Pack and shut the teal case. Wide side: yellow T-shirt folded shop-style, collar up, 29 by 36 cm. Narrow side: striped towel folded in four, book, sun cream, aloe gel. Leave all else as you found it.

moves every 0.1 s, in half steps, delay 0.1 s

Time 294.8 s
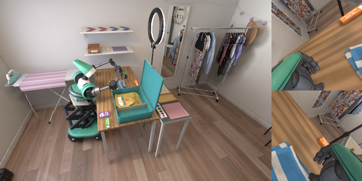C535 R460749680493600495581509558032t515524624i521570625m504570625r488571621l472572609e437719585 L429749734492600497409491460031t515476625i521430626m504430626r487430621l472427609e332729721

R500502500 L500504500
hold
L498500499
L499502497
hold
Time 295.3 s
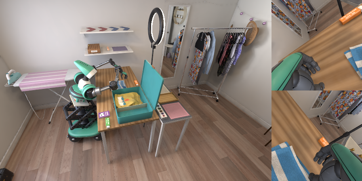C535 R460748680493600495581509558032t515524624i521570625m504570625r488571621l472572609e438721585 L429749734492600497409491460031t515476625i521430626m504430626r487430621l472427609e332731722

hold
hold
Re500490496
R498500499e496470492
Re493458491
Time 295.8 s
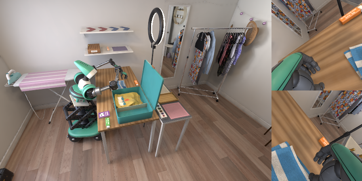C535 R460749680493600495581509558032t515524624i521570625m504570625r488571621l472572609e438720585 L429749734492600497409491460031t515476625i521430626m504430626r487430621l472427609e332731722

Re488450491
R498498499e486450491
Re482456496
Re482456497
hold
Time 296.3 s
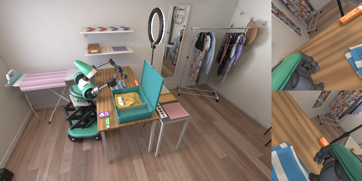C535 R460749680493600495581509558032t515524624i521570625m504570625r488571621l472572609e434708583 L429749734492600497409491460031t515476625i521430626m504430626r487430621l472427609e332731722

hold
hold
hold
hold
R499502504500496500500t500497500i500503500m500502500r500502500l500503500 L487502495500494500500t500502500i500498500m500498500r500498500l500498500
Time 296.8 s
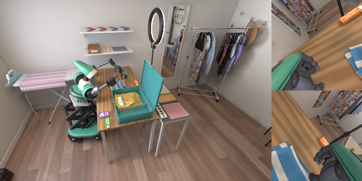C535 R460749680493600495581509558032t515524624i521570625m504570625r488571621l472572609e433705582 L429749734492600497409491460031t515476625i521430626m504430626r487430621l472427609e333731722

R497502507501490498500t500496500i500504500m500504500r500504500l500504500 L472502490500488500500t500504500i500496500m500496500r500496500l500496500
R495502513503486499500l500504500e499500502 L458500487500480500500
R494502517503484497500 L451502482499476502500
R493504519503484497500 L453504478499476502500r500499500
R493508519503482497500 L455506477499476502500
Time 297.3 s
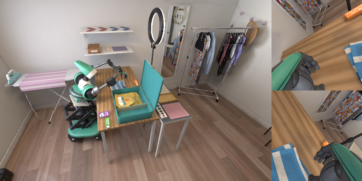C535 R459750683495600495574506567039t515520624i521574625m504574625r488574621l472577609e433705583 L420750730492600495416491446039t515480625i521426626m504426626r487426621l472424609e325732724

R493510519503480497500 L459508478499474502500
R493510519505480498500 L462508477497474501500
R492510521505480498500 L465508479497474501500
R492512521506480496500 L469508480499476502500
R490514522506480496500 L474510479499476502500
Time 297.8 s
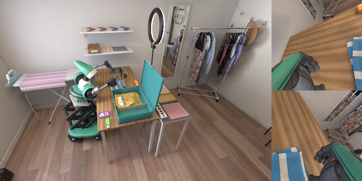C535 R457753689499600498561502579039t515520624i521574625m504574625r488575621l472577609e434709584 L409752724494600493432491428039t515480624i521426626m504426626r487426621l472424609e318733726

R492514522506478496500 L479512477497474501500
R490518526508476496500 L481514476497474501500
R488520527510474497500 L483516477499474502500
R488524527510474497500e504520506 L486518475499474502500e509500499
R488526527510474497500 L488520474497476501500e507494498
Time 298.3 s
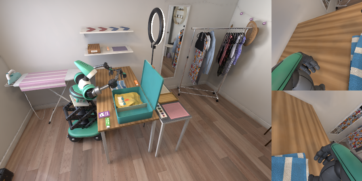C535 R455757696502600505541495591039t515520624i521574625m504574625r488575621l472577609e436714586 L404756718495599491452489413039t515480624i521426626m504426626r487426621l472424609e317735726

R488530526508476496500 L491524473497476501500e511494498
R490534520508478496500 L493524472499476502500e511490498
R493544514507482498500 L497528473499478502500e514486497
R497546509507488498500 L500526477500480500500e514484497
R496546505504492500500 L501526479500484500500e514490497
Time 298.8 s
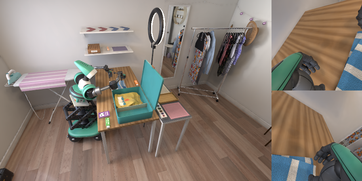C535 R452767702502599512522488597039t515520624i521574625m504574625r488575621l472577609e437721588 L402763711497599489472488405039t515480624i521426626m504426626r487426621l472424609e320732725

R497540503502494501500 L502522484499488502500e514494497
R499520504 L501510492500492500500e507496498
hold
R498500499
hold
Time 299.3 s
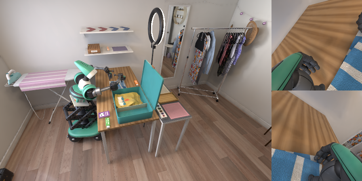C535 R452774703502599514518486597040t515520624i521574625m504574625r488575621l472577609e438726588 L402766708498599489480488403039t515480624i521426626m504426626r487426621l472424609e322731725

hold
L496498499498502499500
L493498497497504497500
R500502500t500499500 L491496497498506493500
L491496497498508493500
L491498497498506493500
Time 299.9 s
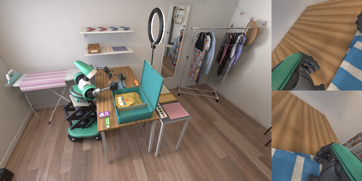C535 R452774703502599514518486597039t515520624i521574625m504574625r488575621l472577609e438726588 L401766707500599487477488403039t515480624i521426626m504426626r487426621l472424609e320731725

R499502502 L493498495500504496500
R499502504 L498498495499502497500
R499502504 L500500494
R497502509 L502502490
R494502515 L506502483
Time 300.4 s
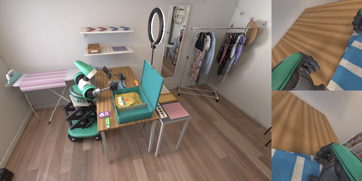C535 R452775703502599513518486597040t514519624i521574625m504574625r488575621l472577609e437726589 L400766706503599486473488404039t515480624i521426626m504426626r487426621l472424609e317732726

R493502519 L510504478
R490502522t502501500 L512506474
R490502520 L511506476
R491502518 L510504480
Rt502502500
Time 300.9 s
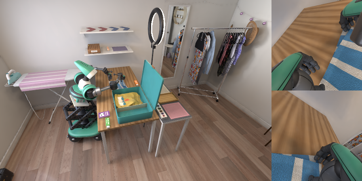C535 R449775708502599513518487597041t514518624i521574625m504574625r488575621l472577609e436727593 L403767700503599486473488404039t515480624i521426626m504426626r487426621l472424609e322732725

hold
R499502502 L500500500
hold
Rt502502500
R499498502498500499500
R499494502496500500500t501503500
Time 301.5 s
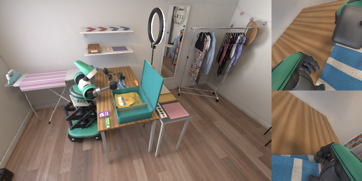C535 R449775709502599513518487597040t515519624i521574625m504574625r488575621l472577609e435727595 L403767699503599486473488404039t515480624i521426626m504426626r487426621l472424609e323732725

R499492504493500502500
R499494504493500502500
R495496507491500501500t499500500
R495498509491500501500t499499500
R495500509491500501500t499498500
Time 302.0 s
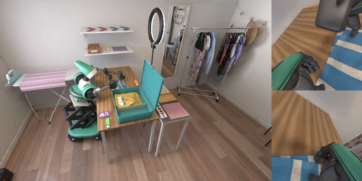C535 R448773710501600506518494598038t516521624i521574625m504574625r488575621l472577609e433726599 L403767699503599486473488404039t515480624i521426626m504426626r487426621l472424609e323732725

R498504506490500503500
R499508504491500501500
R497510501494500500500
hold
hold
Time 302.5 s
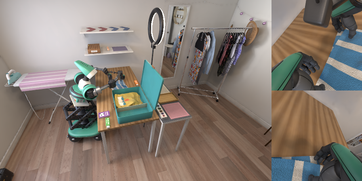C535 R448775711500600498518502598040t515520624i521574625m504574625r488575621l472577609e429727605 L403767699503599486473487404039t515480624i521426626m504426626r487426621l472424609e323732725

R500500500
hold
Rt500503500i500498500m500497500r500498500l500498500
R499500497t500505500i500496500m500495500r500496500l500496500
R500500496r500496500l500496500
R500500494t500505500i500496500m500495500r500496500l500495500
R498500495t500504500i500496500m500495500r500496500l500495500
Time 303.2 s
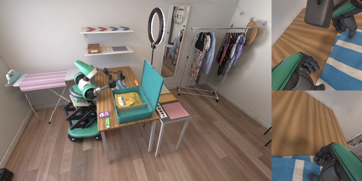C535 R448775710500600498518502598032t515523624i521570625m504569625r488571621l472573609e429727604 L403767699503599486473487404039t515480624i521426626m504426626r487426621l472424609e323732725

R498500495t500504500i500496500m500495500r500496500l500495500
R500500494t500505500i500496500m500495500r500496500l500495500
R500500494t500505500i500496500m500495500r500496500l500494500
R498500495t500505500i500496500m500495500r500496500l500494500
R498500495t500505500i500496500m500495500r500496500l500494500
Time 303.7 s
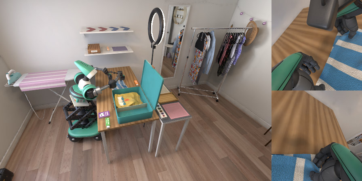C535 R447775709500600498518502598019t515529625i521564625m504562625r488564621l472564609e431726602 L403767699503599486473487404039t515480624i521426626m504426626r487426621l472424609e323732725

R498500495t500505500i500496500m500495500r500496500l501494500
R500500494t500506500i500496500m500495500r500496500l501494500
R500500494t501506500i500495500m500495500r500496500l500494500
R500500496t501506500i500495500m500494500r500496500l500494500
R498500495t500507499i500495500m500494499r500496500l500494500
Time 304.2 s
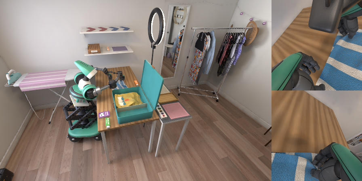C535 R447775707500600498518501598006t515536625i521558626m504555626r488558621l472554610e432726601 L403767699503599486473487404039t515480624i521426626m504426626r487426621l472424609e323732725

R498502493t500508499i500494500m500493499r500496500
R498502493t500505499i500493499m500497498r500495500
Rt501504499i500492499r500495500
Rt501513496i500493497m500494497r500494500
Rt503528489i499485494m501490496
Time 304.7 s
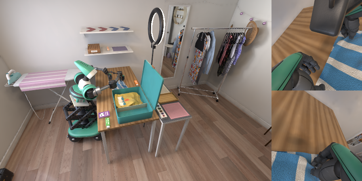C535 R447775706500600499518501598003t515536626i521554627m504553626r487551622l472549610e432726599 L403767699503599486473488404039t515480624i521426626m504426626r487426621l472424609e323732725

Rt505541480i498479490m501487494r500497500
Rt506544475i497476488m501486492
hold
hold
Rm497486493
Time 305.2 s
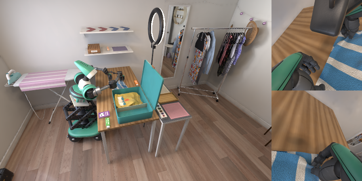C535 R447775706500600498518501598000t515538625i521554626m508553626r487547622l472549610e432726599 L403767699503599486473488404039t515480624i521426626m504426626r487426621l472424609e323732725

R500500500
R498494499e498490499 L498500495
R496484500 L495502490
R494472500502500501500 L495502485e500490500
R494466500504500501500 L493502485e501484498
R493462497504500500500 L493500485e498486499
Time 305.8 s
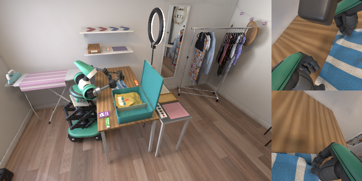C535 R446772706500600499518501598000t515538625i521554626m509553626r487547622l472549610e432724599 L403768697503599486473488404039t515480624i521426626m504426626r487426621l472424609e323731725

R490462498 L494498487e498488499
R489466500503500499500 L495500492
R488466504504500500500 L496500494
R490472503 L495500496
R491478501 L497498497
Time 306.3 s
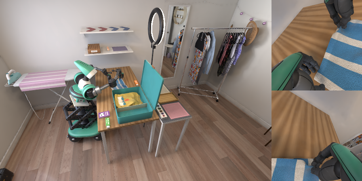C535 R444762707500600503518497598000t515538625i521554626m509553626r487547622l472549610e432719597 L401768694503599486473488404039t515480624i521426626m504426626r487426621l472424609e323729724

R494488500
hold
R500498500
hold
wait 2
R501508503 L500500500
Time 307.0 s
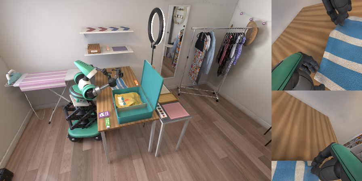C535 R443759707500600503519497598000t515538625i521554626m509553626r487547622l472549610e432718597 L401768694503599486473487404039t515480624i521426626m504426626r487426621l472424609e323729724

R502516507
R502524511 L503500503
R501530513 L504500506
R504534512498500499500 L504500506
R504532512 L504498506
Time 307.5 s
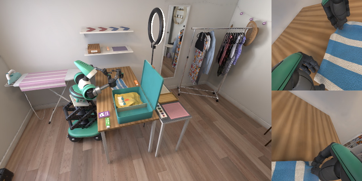C535 R443765709500600502519498598000t515538625i521554626m509553626r487547622l472549610e431721600 L402768695503599486473487404039t515480624i521426626m504426626r487426621l472424609e323729724

R502534511496500500500 L505500508
R503532510496500500500 L505502510501498503500
R502528507496500500500 L505504510
R503520503 L504504508
R501510503 L502502505
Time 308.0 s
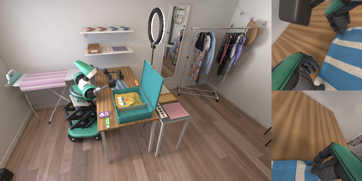C535 R444774712500600499518501598000t515538625i521554626m509553626r487547622l472549610e429726605 L403769697502599486474487404039t515480624i521426626m504426626r487426621l472424609e324729724

R502502501500500500500e497492501
Re499494502
hold
hold
hold
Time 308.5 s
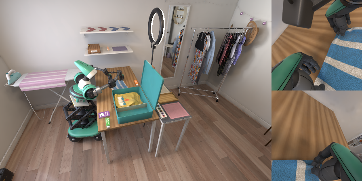C535 R444775712500600499518502598000t515538625i521554626m509553626r487547622l472549610e428726605 L403769698502599487474488404039t515480624i521426626m504426626r487426621l472424609e324730724

hold
R499500502t505538479i498480490m496488493r500502500l499502500
R500500504t502517492i499495496m496500497r500508500l498508501
R500500506t500491498i500513499m498515499r499526502l499520501
R500500506t501481500i500519500m500519500r499528502l500522500
R500498506t501477501i500519500m499519500r500517499l501515499
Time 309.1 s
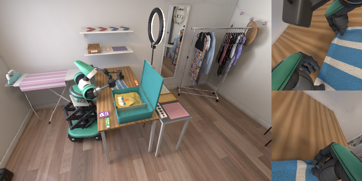C535 R445775713500600498518502598011t515536623i521561625m505562625r487564623l471563611e428726606 L403769698502599487474488404039t515480624i521426626m504426626r487426621l472424609e324730724

R500498506t500485501i500510500m499509500r501505498l501508499
R502498505t500496500i500502500l501504499
R502498505
R500500506m500499500
R500500506
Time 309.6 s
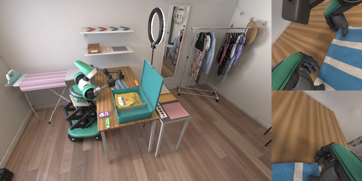C535 R445774715500600498518502598041t515519624i521574626m504575625r487575622l472576609e426726608 L403769698502599487474488404039t515480624i521426626m504426626r487426621l472424609e324730724

R500498506
R500498504
R500500504
R500500506
R500498504
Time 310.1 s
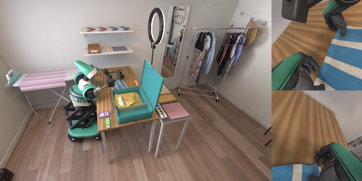C535 R445775716500600498518502598040t515519624i521574626m504574625r488575622l472576609e425727610 L403769698502599487474488404039t515480624i521426626m504426626r487426621l472424609e324730724

hold
hold
R499496497500498500500t500498500i500503500m500503500r500503500l500503500 L500500500502498501500t500502500i500498500m500498500r500498500l500498500
R497494497497498501500t500497500m500504500r500504500l500504500 L501502503501496503500t500504500i500496500m500496500r500496500l500496500
R497494497497496501500i500503500r500503500 L503506503501496503500e508490496
R497494497497494501500 L501508503503496503500e505486498
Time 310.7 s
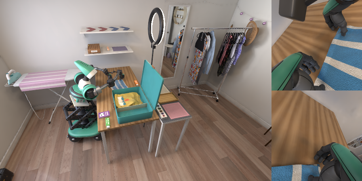C535 R445774716499600498517502598044t515518624i521576626m504576625r487577622l472579609e424727611 L403769698501599487476488404043t515482624i521424626m504424626r487424621l472422609e324730724

R496496494496494500500 L501508503503496503500e505488498
R495498496 L501510503503496503500e505490498
R497500497498496499500 L501514503502496501500e505496498
R497504497496496500500 L501514503502496501500
R497510497496496500500 L501516503
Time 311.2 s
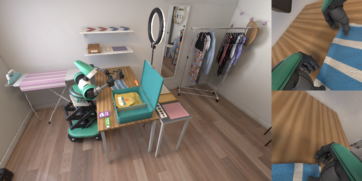C535 R444773715499600495513505599047t515516624i521578626m504578625r487578622l472580609e423727612 L404772699499599490480490403047t515484624i521422626m504422626r487422621l472420609e326727724

R496512499496496500500 L499516502504498501500
R499512497 L500516500
R498510499498498499500 L500512500
R500508500
R500506500
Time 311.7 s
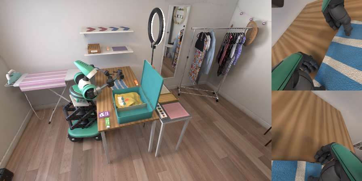C535 R443776715499600492510508599046t515517624i521578626m504578625r487578622l472580609e422728614 L404776700499600492481492402047t515484624i521423625m504422625r487422621l472420609e327728723

Rt500499500 Lt501500500
hold
Rt500503500i500497500m500497500r500497500l500496500 Lt501496500i500503500m500503500r500503500l500502500
Rt500505500i500495500m500495500r500495500l500494500 L499510497t500494500i500505500m500505500r500505500l500504500
R501506498m500495500r500495500l500494500 Ll500504500
Rt500504500i500494500m500495500r500495500l500494500 Lt500495500i500505500m500505500r500505500l500504500
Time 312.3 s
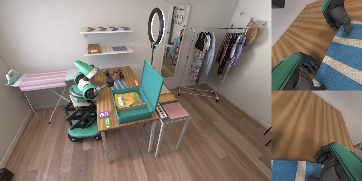C535 R443776715499600492510508599043t515518624i521576626m504575625r487576622l472576609e422729614 L404776700499600492481492402043t515482625i521423625m504425625r487424621l472422609e327728723

Rt500504500i500494500m500495500r500495500l501494500 Lt500495500m500505500r500505500l500504500
Rt500504500i500494500m500495500r500495500l501495500 Lt500495500i500506500m500505500r500505500l500505500
Rt500505500i500494500m500495500r500495500l500495500 Lt500495500m500505500r500505500l500505500
Rt500505500i500494500m500495500r500495500l500495500 Lt500494500i500506500m500505500r500505500l500505500
Rt500506500i500494500m500495500r500495500l500495500 Lt500494500i500506500m500505500r500505500l500505500
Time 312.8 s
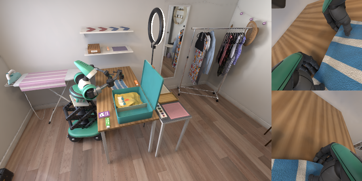C535 R443776714499600491510509599032t515521625i521568626m504567625r488568622l473568609e422729613 L404776699500600492482492402034t515478625i521425626m504433625r487432621l472429609e327728723

Rt500507500i500494500m500495500r500495500l500495500 Lt500493500i500507500m500505500r500505500l500506500
Rt500507500i500494500m500495500r500495500l500495500 Lt500493499i500507499m500505500r500505500l501506500
Rt500508499i500494500m500495500r500495500l500495500 Lt500492499i500508499m500505500r500505500l501506500
Rt500503499i500493500m500495500r500495500l500495500 Lt500497499i500507500m500505500r500505500l500506500
Ri500493499m500495500r500495500l500495500 Lm500505500r500505500l500506500
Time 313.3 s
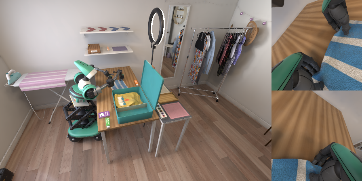C535 R443776714499600491510509599020t515525625i521559626m504559625r487560622l472559609e422728613 L404776699499600492481492402021t515473625i521434625m504441625r487440621l473438609e327728723

Ri500493499m500495499r500495500l500495500 Li500505500m500506500r500505500l500506500
Ri500494499m500494500r500495500l500495500 L499508502i500506500m500506500r500505500l500506500
Ri500495499m500495500r500494500l500495500 Li500507500m500506500r500505500l500506500
Ri500495499m500495500r500494500l501496500 Li500507500m500506500r500505500l500505500
Rt500506500i499500500m500499500r500495500 Li500508499m500505499r500505500
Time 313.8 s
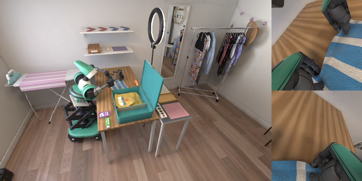C535 R443776714499600491510509599011t515524625i521550625m504551626r487552622l472551609e422728613 L404776699499600491481491402014t515474625i521441626m504448626r487448622l472448610e327728723

Rt502521495i499492497m501496498 Li500508499
Rt504536488i498484493m501492496 Li500507499
Rt505543480i497478489m501489494 Lt500496500i499504499
Rt505542480m501488494 Lt501481495i498509496m501505497
Rt505542479i497478488 Lt503466488i498516492m501509495
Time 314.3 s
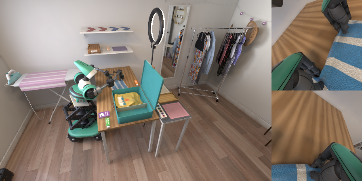C535 R443776714499600491510509599004t515530625i521548625m504549625r487547622l473549609e422728613 L404776699499600491481491402008t515474625i522449626m504452626r487453622l472451610e327728723

Rt505543479m502487493 Lt505458480i498521489m501512493
hold
R502506501 L500508500t505460480
Rt505543479 Li498522489
R501506498 L498508499t505460480
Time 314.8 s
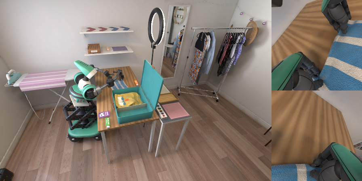C535 R443776714499600491510509599003t515531624i521549625m503548625r487547622l473549609e422728613 L404776699499600491481491402002t515468624i521451625m505452626r487453622l472451610e327728723

Rm503487493
L499508497t505459480i497522488
R501508498
L500508496
hold
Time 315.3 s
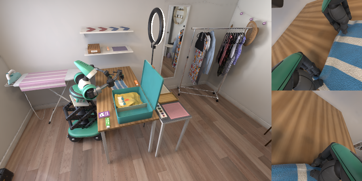C535 R443776714499600491510509599003t515531624i521549625m503549626r487547622l473549609e423728612 L404776699499600491482491402002t515468624i522451625m505452626r487453622l472451610e327728723

R501508498
R501508496 L499510497
L498510495
R501508496
L500510496
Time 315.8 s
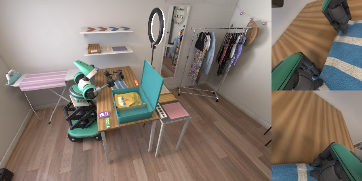C535 R443776713499600491510509599003t515532624i521549625m503549626r487547622l473549609e423728612 L404776698499600492482492402002t516468624i522451625m505452626r487453622l472451610e327728723

L500510496
R503508497
hold
hold
L499510497
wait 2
R504496495t505542479 L502498494e503482497
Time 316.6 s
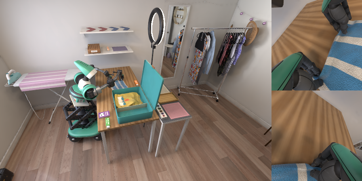C535 R443776713499600491510509599003t515532624i521549625m503549626r487547622l473549609e424728611 L404776698499600492482492402002t516468624i522451625m505452626r487453622l472451610e328729723

R505482491502498501500 L503484491501502503500e507468494
R509466486 L507468486504500501500e512458490
R511454483504498500500 L509456482i496523488e511450487
R510452478504496500500 L508452478503500499500e515450482
R509456476 L509456476503500499500e516450480
